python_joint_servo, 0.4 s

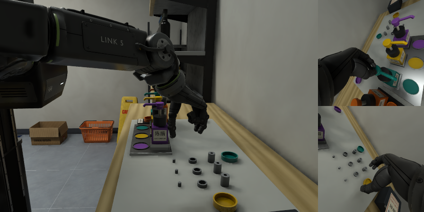R joints 119 74 -122 116 81 -48 24, 500 -290 1035, 1 0 -100, 93 38 1, 59, tips 13 3 104, 20 75 105, 5 75 105, -8 33 55, -17 32 50. L joints 118 61 -118 121 85 -45 24, 481 170 1057, 0 0 -100, -77 63 -1, 4, tips 13 -31 104, 20 -48 105, 5 -48 105, -8 -34 56, -18 -33 50. Torso joints 749. Base. Camera 379 -780 1217, 11 96 -24, 99 -11 0
right.servo_j([2.073, 1.297, -2.136, 2.027, 1.406, -0.830, 0.411])
right.gripper.move(0.059)
right.move_thumb(0.013, 0.003, 0.104)
right.move_index(0.020, 0.075, 0.105)
right.move_middle(0.005, 0.075, 0.105)
right.move_ring(-0.008, 0.033, 0.055)
right.move_little(-0.017, 0.032, 0.050)
left.servo_j([2.057, 1.062, -2.063, 2.114, 1.489, -0.786, 0.414])
left.gripper.move(0.004)
left.move_thumb(0.013, -0.031, 0.104)
left.move_index(0.020, -0.048, 0.105)
left.move_middle(0.005, -0.048, 0.105)
left.move_ring(-0.008, -0.034, 0.056)
left.move_little(-0.018, -0.033, 0.050)
torso.move(0.749)
base.move(0.000, 0.000, 0.000)

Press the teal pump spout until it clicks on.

right.servo_j([2.070, 1.287, -2.136, 2.016, 1.412, -0.827, 0.408])
right.gripper.move(0.060)
right.move_middle(0.005, 0.074, 0.105)
left.servo_j([2.028, 1.054, -2.074, 2.102, 1.464, -0.762, 0.417])
left.gripper.move(0.007)
left.move_thumb(0.013, -0.030, 0.105)
left.move_index(0.020, -0.049, 0.106)
left.move_middle(0.005, -0.049, 0.105)
left.move_ring(-0.008, -0.034, 0.055)
